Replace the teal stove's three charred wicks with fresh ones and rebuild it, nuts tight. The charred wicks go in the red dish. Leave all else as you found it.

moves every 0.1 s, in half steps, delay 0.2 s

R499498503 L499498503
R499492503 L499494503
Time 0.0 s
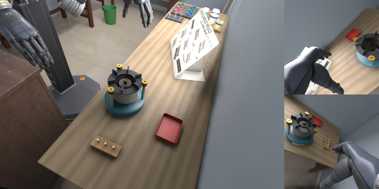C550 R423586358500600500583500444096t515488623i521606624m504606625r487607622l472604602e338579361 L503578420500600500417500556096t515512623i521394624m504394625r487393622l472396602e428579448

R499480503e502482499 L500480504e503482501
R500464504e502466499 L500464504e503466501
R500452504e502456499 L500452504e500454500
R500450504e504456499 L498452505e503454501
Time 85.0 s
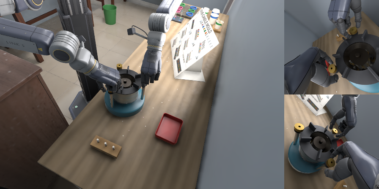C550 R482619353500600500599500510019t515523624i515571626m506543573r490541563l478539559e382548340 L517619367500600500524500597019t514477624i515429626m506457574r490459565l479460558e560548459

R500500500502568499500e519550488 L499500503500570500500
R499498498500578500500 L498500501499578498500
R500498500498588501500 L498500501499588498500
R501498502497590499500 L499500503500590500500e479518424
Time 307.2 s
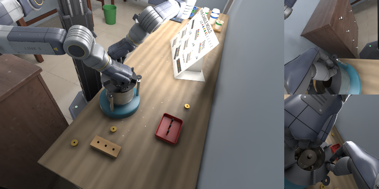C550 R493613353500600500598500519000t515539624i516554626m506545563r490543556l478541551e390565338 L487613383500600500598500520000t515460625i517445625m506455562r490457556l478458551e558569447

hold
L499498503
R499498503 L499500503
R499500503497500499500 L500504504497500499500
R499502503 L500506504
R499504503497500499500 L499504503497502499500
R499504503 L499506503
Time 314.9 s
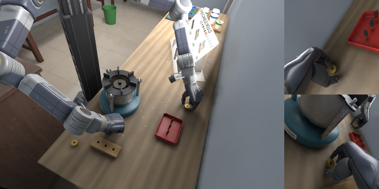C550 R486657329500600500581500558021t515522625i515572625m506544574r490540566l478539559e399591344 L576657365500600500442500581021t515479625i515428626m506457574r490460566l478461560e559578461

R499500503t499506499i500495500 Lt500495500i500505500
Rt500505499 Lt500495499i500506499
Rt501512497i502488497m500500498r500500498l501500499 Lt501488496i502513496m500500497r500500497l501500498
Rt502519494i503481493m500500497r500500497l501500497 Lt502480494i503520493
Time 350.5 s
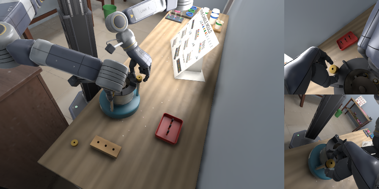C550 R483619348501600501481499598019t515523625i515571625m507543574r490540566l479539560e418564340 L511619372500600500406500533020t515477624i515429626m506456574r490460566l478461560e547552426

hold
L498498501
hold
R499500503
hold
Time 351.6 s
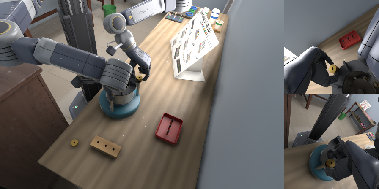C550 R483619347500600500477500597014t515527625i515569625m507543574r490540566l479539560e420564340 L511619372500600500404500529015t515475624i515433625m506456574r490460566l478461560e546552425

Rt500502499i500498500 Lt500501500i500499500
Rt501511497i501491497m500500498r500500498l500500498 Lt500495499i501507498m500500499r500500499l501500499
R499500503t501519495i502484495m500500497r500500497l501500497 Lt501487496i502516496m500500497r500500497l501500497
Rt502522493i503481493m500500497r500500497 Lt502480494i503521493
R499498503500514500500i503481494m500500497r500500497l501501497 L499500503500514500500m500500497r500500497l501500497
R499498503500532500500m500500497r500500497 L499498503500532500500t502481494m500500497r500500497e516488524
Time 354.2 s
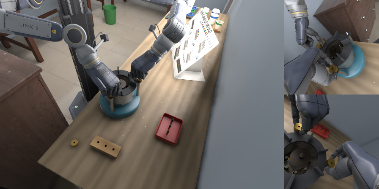C550 R483619348500600500580500440011t516530624i515567625m507545563r490543556l478542551e390546339 L511619372500600500592500539010t515471624i515435625m507455562r490457556l478458551e560566453

R497498499498590501500i501492498 L499498503500588500500e463476416
R496498501498572501500t501511497e577498511 L500498504499572498500
R496498501498552501500t501514496i501491497 L500498504499552498500
R496498501501530502500t501510497i501493498 L499498503499530498500
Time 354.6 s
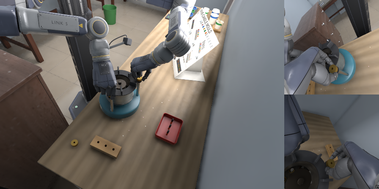C550 R483619348500600500523500403012t515528625i515565625m507545563r490543556l478542551e410548339 L511619372499600500596501471010t515471624i515436625m507455562r490457556l478458551e553565435

R496498501501512502500t500512497i501492498 L499498503500512500500
Rt501514496i502489497
Rt501516495i502487496
Rt501519494i502484495
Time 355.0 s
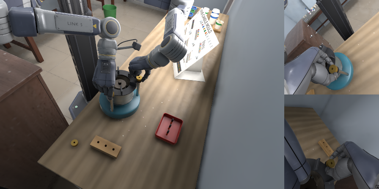C550 R483619348500600500497500400011t516529624i515566625m507545563r490543556l478542551e417548340 L511619372500600500585500447011t515471624i515436625m507455562r490457556l478458551e549564428

Rt501521493i502481494 Le497510499
Le497520497
Le497524497
Rt501512497i502490497e498496501 Lt500490497i502511497e497520497
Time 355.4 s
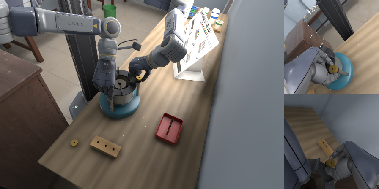C550 R483619348500600500497500400010t516529624i515565625m507545563r490543556l478542551e417548340 L511619372499600500585500447011t515471624i515436625m507455562r490457556l478458551e549565428

Rt500501500i500499500 L499500503t500499500i500501500
R496498501500492500500t500499500i500501500 L499500503499492498500t500501500i500499500
R497500503500476500500t500498500i500503500 L499500503499476498500t500503500i500498500e510500515
R497500503500456500500t500497500i500503500 L499500503500458500500t500504500i500497500
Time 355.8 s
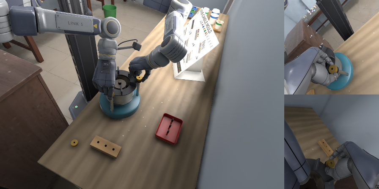C550 R483619348499600500498500400012t516528625i516566625m507545563r490543556l478542551e417547340 L511619372500600500585500448012t515472624i515434625m507455562r490457556l478458551e549568429

R498498501500438500500e439486492 L498500501500438500500
R498498501502422499500t500497500m500499503r500499502l500499501 L498500501500422500500i500498500
R499500503502406499500m500499506r500497503l500499504e402488498 L499498503500408500500m500501504r500502503l500501503
R499498503499402498500t499498500m500500506r500498506l500499503 L499498503500404500500i500499500m500501506r500503504
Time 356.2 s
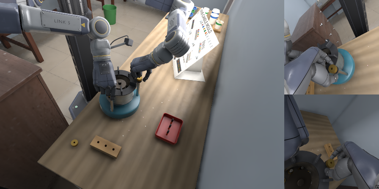C550 R483619348499600500534500406017t516525625i515569625m507545563r490543556l478542551e409545339 L511619372501600500599499483018t514476624i515431625m507455562r490457556l478458551e553570436

R497498503499410498500i500501500m500500506r500499504l501499505e422486509 L499498503498412501500t500501500m500500507r500502506l501502506
R497498503502420499500m500500505e447476512 L498498501498420501500i500499500m500500506l500501503
R500498500502430499500m500500502r500500502l501499504 L498498501498430501500m500500505
R500498500501438497500m499500502r500500502l500500502 L498498501501438502500m500501503r500500502l500500502
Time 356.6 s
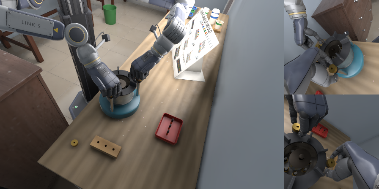C550 R483619348499600499586501450019t515523625i515570625m507544571r490540562l478540556e390543339 L511619372501600500587499549019t514476624i515430625m507456569r490460562l478460556e559572454

R500498500499442498500r500500502 L499498503501442502500m500500502r500500502
R500498500499442498500m500500502r500500502l500500501e476568492 L499498503500442500500r500500502e505466517
R498500501499440498500r500500502 L499500503500440500500r500500502l501500501e504476509
R498500501500438500500 L496500501500440500500l501500501e498518501
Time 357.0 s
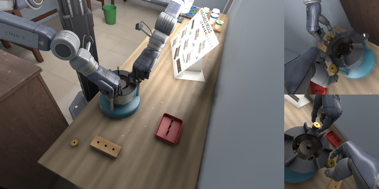C550 R483619348499600499600501494019t515523625i516570625m506543573r490540564l478539559e383542341 L511619373500600500555500584019t514477624i515429625m507457573r490460564l478460558e561568462

R499498503500432500500 L498500501500432500500t501500500e495532487
R500500504500424500500 L500498500500424500500l500501501
R499500503500416500500 L500500500500416500500
R500500500500410500500e576528492 L500498500500410500500
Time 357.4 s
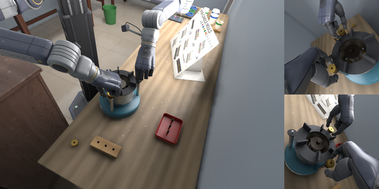C550 R483619348500600500591500542019t515523625i516571625m506543574r490540566l478539560e383558339 L511619373500600500509500600019t515477624i515429625m507457574r490460566l479460559e561569463

R498500501498404501500 L498498501500402500500
R499498503498398501500e603502500 L498500501499398498500e461512389
R499500503500402500500 L499500503501404497500e454506393
R498498501500414500500 L499498503502414499500e458478409
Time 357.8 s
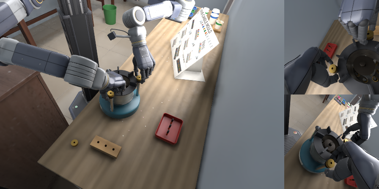C550 R483619348500600500543500590019t515523625i516571625m506543574r490540566l478539560e397566337 L511619372499600500443500582019t515477624i515429625m507457574r490460566l479461560e558572449

R496498501498432501500 L499498503502430499500e465454428
R497498503498450501500 L499498503502448499500e473446448
R499500503498470501500 L499498503500470500500
hold
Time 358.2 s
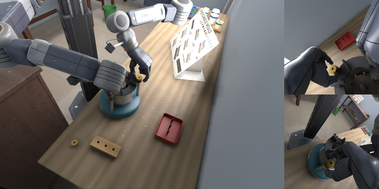C550 R483619348500600501485499599019t515523625i516571625m506543574r490540566l478539560e416564339 L511619372500600500407500537019t515477624i515429625m507457574r490460566l479461560e550568429

hold
R498498501 L498500501502500499500
hold
hold
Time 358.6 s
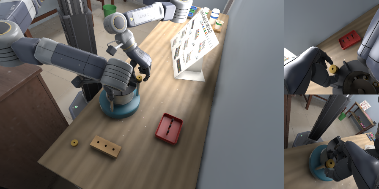C550 R483619348500600500477500597019t515523625i516571625m506543574r490540566l478539560e420564340 L511619372500600500404500529019t515477624i515429625m507457574r490460566l479461560e548564426

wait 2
Rt500506500i500496500 Lt500496500i500505500
hold
Rt500505500i500496500 Lt500496500i500506500
Rt500500499i500496500 Lt500497500i500505500
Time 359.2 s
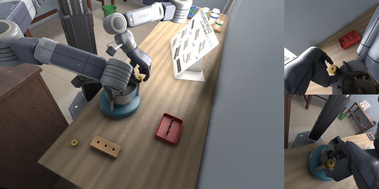C550 R483619348500600500477500597017t515524625i516570625m506543574r490540566l478539560e420564340 L511619372500600500404500529018t515476624i515430626m507457574r490460566l479461560e547564426

Rt500501500i500498500 Lt500499500i500503499
Rt501510498i501493498m500500499r500500499l500500499 Lt501491498i502510497m500500499r500500498l500499499
Rt502518495i502485495m500500497r500500497l501500497 Lt501483495i503517494m500500497r500500497l501500497
R498498501t502522492i503481493 Lt501480493i503520493r500500497l501499497
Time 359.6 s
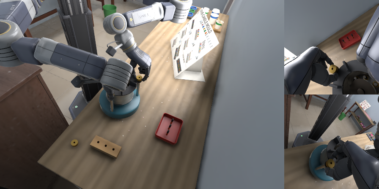C550 R483619348500600500477500597013t515527624i516566626m506543574r490540566l478539560e420564340 L511619372500600500404500529013t515473624i515434625m507456574r490460566l479461559e547564426

R496498501500504500500t502521493m500500497r500500497l501501497 L499498503500504500500t501479493i503520493m500500497r500500497e503486503
R497498503500520500500i502481493m500500497r500500497 L499498503498520501500m500500497r500500497l501500498e511460513
R497498503500540500500m500500497l500500498 L499498503498540501500t501480494m500500497r500500497l500500498e517456528
R497498503499560498500t503521493m500500497r500500497l500500498e444506488 L499498503500560500500m500500497r500500497l500500498
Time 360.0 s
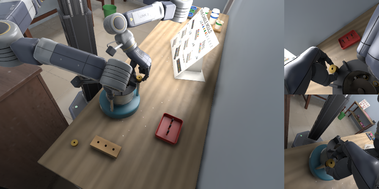C550 R483619348500600500480500598010t515530624i516565625m507544570r490540562l479540556e419564340 L511619372500600500405500532010t515471624i515436625m507456570r490460562l479460556e548563426

R499498503499578498500 L499498503500578500500e542492574
R499498503500594500500m500500497r500501497l500501498 L499498503500594500500m500500497r500499497l500499498
R498498501500600500500 L499498503500602500500
R498498501499596498500m500500497l500501498e411496503 L499498503498596501500m500500497l500499498
